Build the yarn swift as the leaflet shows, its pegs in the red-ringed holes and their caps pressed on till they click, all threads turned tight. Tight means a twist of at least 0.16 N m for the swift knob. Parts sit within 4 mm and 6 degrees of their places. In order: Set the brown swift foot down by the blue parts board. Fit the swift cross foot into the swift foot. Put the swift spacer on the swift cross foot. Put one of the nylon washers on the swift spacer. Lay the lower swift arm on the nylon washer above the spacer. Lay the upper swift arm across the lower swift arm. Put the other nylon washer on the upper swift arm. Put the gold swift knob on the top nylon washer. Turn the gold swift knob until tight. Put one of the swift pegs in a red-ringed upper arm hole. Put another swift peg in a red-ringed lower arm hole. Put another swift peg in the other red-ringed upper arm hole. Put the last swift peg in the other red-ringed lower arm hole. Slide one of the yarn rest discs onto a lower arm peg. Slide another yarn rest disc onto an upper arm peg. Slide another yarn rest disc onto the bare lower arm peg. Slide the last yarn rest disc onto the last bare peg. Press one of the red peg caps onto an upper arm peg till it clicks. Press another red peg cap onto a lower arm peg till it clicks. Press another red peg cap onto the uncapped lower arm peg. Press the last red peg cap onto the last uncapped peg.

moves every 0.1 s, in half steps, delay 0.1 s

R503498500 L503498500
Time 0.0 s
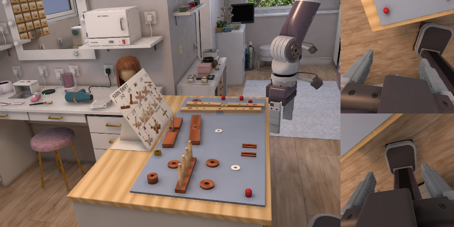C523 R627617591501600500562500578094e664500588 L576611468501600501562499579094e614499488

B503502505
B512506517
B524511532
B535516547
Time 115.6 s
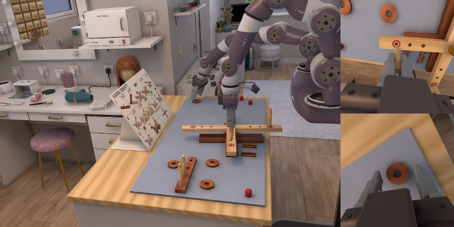C523 R524667688470593522558500581066e587576639 L548635523501600500526500596014e583519511

L499522496
L499526496
L499528496
L500526497
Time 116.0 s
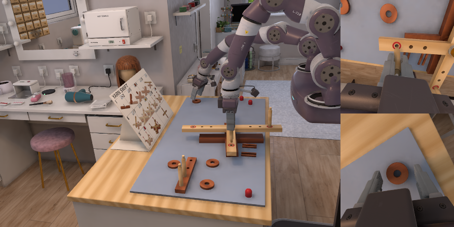C523 R524666688470593522558500581066e587576639 L548639523501600500526500596014e580521512

L503524498
L503518498
L500512497
L502506499
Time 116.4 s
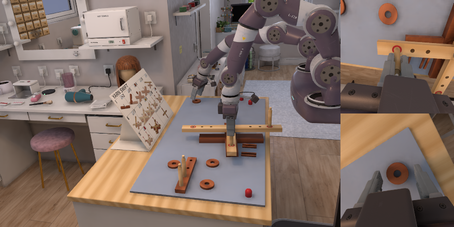C523 R524666688470593522558500581066e587575639 L548645523501600500526500596014e577525513

L502502499
hold
hold
L502498499500500500512
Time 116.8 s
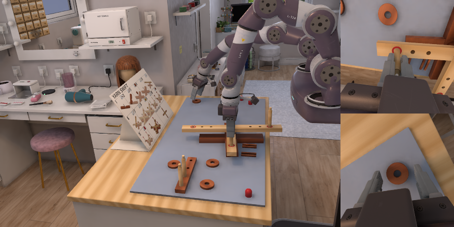C523 R524666688470593522558500581066e587575639 L548646523501600500526500596014e576525513

hold
hold
hold
L500496497
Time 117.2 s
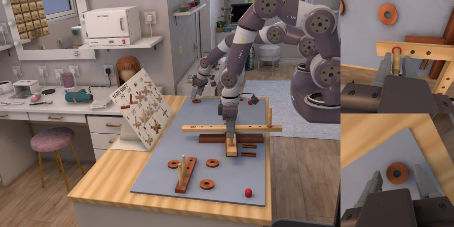C523 R524666688470593522558500581066e587576639 L548646523501600499526500596026e577525513

L500482497
L503466498
L503450498
L500438497500500500503
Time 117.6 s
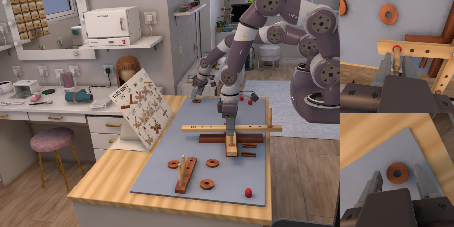C523 R524667688471593522558500581066e587575639 L548642523501600500526500596026e579523512

L495444494
L486458488501500502500
L465478476
L442492466501500504500
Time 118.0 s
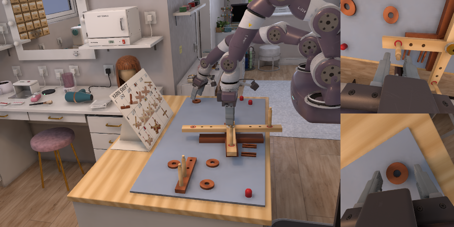C523 R524666688470593522558500581066e587576639 L546631522500600500526500596029e585516510

L425506456500500507500
L416516447500500507500
L414524447500500507500
L414528447502500509500
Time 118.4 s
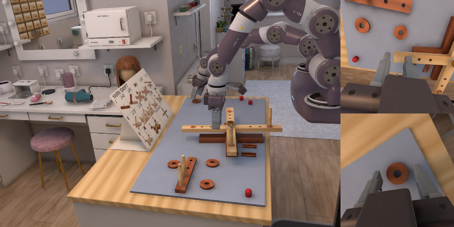C523 R524667688470593522558500581066e587576639 L531632513497600501527500596029e577520505

L414530447502500509500
L416530447502500509500
L423530453502498509500
L432528458500498507500
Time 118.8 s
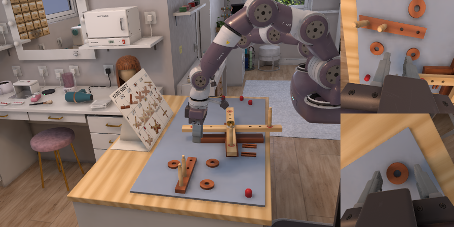C523 R524666688470593522558500581066e587575639 L512638502492600503527499596029e565531499

L449522468500500507500
L466516478
L484506489
hold
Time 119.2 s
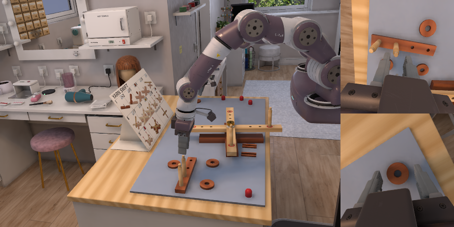C523 R524666688470593522558500581066e587575639 L500643495489599504526499596029e558539495

L502498499
hold
L502502499
L501510502
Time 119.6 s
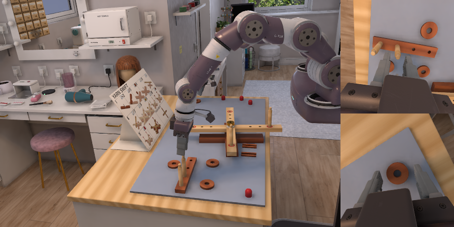C523 R524666688470593522558500581066e587575639 L499644495488599504526500596029e558539495

L502522506
L502538503
L501548502
L502546499
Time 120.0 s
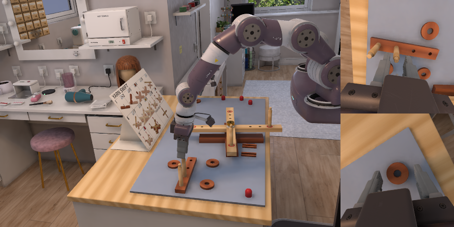C523 R524666688470593522558500581066e587575639 L499649496488599504526500596029e556543495

L502540499
L503528498
L502516499
L502506499
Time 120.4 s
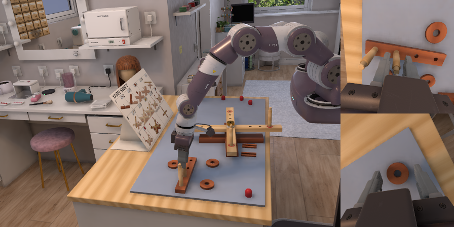C523 R524666688470593522558500581066e587575639 L499658496488599504526500596029e553549495

hold
hold
L503498500500500500471
hold
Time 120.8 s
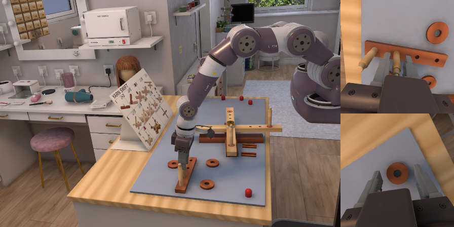C523 R524666688470593522558500581066e587575639 L499659496488599504526500596029e553550495

hold
hold
L502496499
L502480499
L503464500
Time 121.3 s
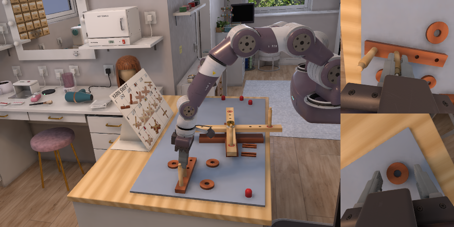C523 R524666688471593522558500581066e587575639 L499658496488599504526500596014e553550495

L505454506
L504452519
L510456547500500500500
L516462575
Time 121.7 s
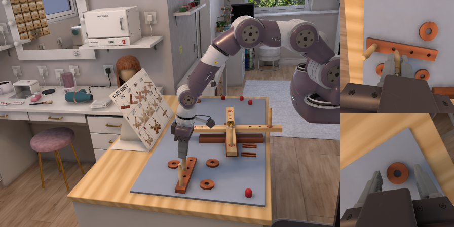C523 R524666688471593522558500581066e587575639 L500649499488599503526500597014e556543497

L520466595
L521470606
L522476611
L522480611
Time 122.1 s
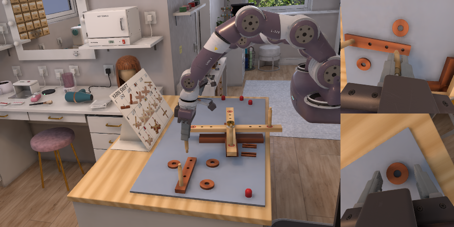C523 R524666688471593522558500581066e587575639 L504642520487599503526501597014e560537508

L522484611
L522484611
L522486611503500500500
L522488611
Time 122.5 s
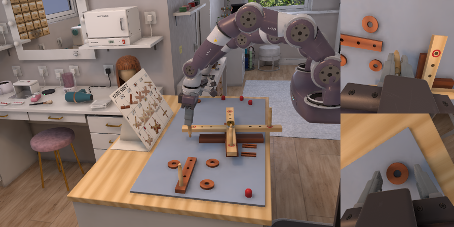C523 R524666688471593522558500581066e587575639 L508638545488599503526501597014e564536521

L520490605
L517490594
L515494571
L510496547
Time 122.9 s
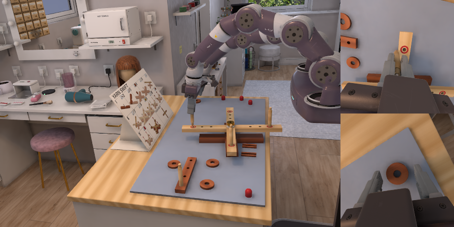C523 R524667689470593522558500581066e587575639 L513637566488599503526501597014e567538533

L507498522
hold
hold
hold
